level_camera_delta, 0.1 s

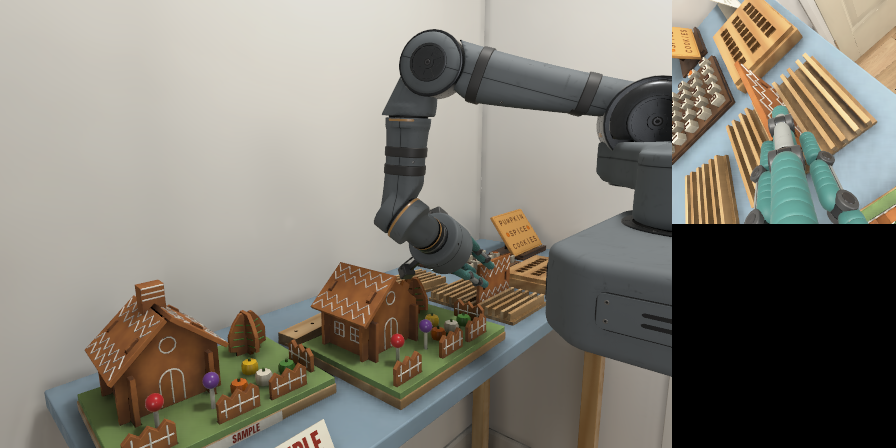R 289 289 899, 63 53 57, 67 0 -74, 31. Base. Camera 381, -1 19 98, 100 4 0

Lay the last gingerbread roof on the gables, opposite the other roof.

R500500500500500500477
